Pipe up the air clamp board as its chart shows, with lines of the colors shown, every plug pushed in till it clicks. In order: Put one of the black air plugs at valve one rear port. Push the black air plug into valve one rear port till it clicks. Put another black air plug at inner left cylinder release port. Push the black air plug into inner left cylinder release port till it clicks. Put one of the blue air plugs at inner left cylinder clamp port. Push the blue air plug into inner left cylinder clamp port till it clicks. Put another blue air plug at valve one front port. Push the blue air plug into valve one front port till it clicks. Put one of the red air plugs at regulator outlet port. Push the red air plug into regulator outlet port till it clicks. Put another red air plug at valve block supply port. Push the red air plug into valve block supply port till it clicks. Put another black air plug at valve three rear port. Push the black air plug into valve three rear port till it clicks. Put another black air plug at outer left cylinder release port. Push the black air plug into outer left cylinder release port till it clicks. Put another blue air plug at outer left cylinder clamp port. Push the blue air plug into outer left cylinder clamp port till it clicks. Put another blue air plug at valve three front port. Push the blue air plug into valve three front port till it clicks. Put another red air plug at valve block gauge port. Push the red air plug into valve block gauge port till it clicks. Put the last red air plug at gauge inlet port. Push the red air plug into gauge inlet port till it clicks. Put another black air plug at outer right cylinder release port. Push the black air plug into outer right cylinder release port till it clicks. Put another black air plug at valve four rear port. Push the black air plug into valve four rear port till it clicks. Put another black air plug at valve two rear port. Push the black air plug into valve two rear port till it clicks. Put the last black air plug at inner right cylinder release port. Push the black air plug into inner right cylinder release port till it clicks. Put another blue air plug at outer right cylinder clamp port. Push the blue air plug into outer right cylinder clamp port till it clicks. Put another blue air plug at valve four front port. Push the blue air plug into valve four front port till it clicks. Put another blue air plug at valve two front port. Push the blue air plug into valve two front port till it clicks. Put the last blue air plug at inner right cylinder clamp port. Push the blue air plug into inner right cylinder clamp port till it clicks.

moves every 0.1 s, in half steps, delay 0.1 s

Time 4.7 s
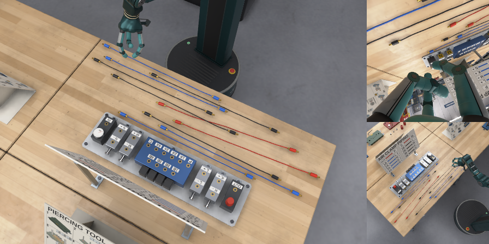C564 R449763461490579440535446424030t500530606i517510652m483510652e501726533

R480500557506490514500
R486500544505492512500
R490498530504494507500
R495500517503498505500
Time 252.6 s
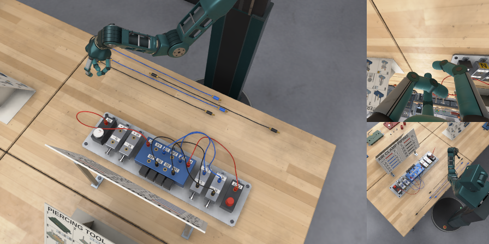C564 R414775445464591481554504416030t500529606i518510652m483510652e501751460

R489560586562470525500
R491564587562470525500
R492566589560470523500
R495564586556470522500
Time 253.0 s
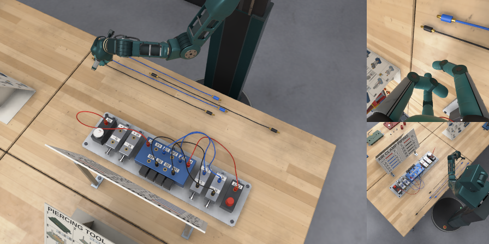C564 R411788465449585512566547441030t500529606i518510652m483510652e514760466

R495558578551470518500
R499548556538476512500
R501532534523484506500
R502516515512492503500
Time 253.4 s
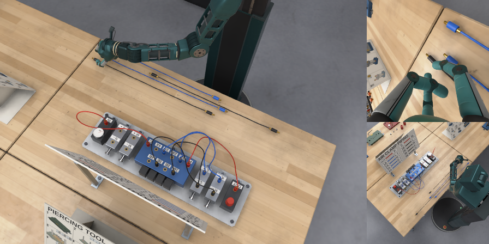C564 R410797478439575525569566469030t500529606i518510652m483510652e522763471

R501506504
hold
hold
hold
R494504500499502498500
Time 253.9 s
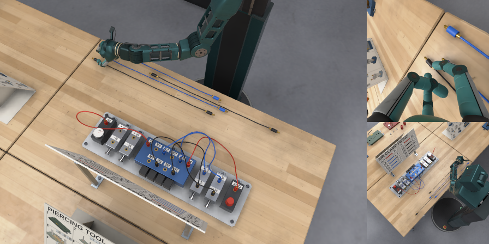C564 R410798479438574526568567471030t500529606i518510652m483510652e523764471

R487508501498506493500
R480514505496510491500
R478520506494512490500
R481518507
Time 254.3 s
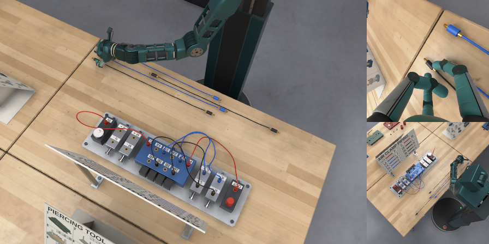C564 R407801480444578528570562465029t500529606i518510652m483510652e516761470

R488514505
R492508500
R493502494
R496502491
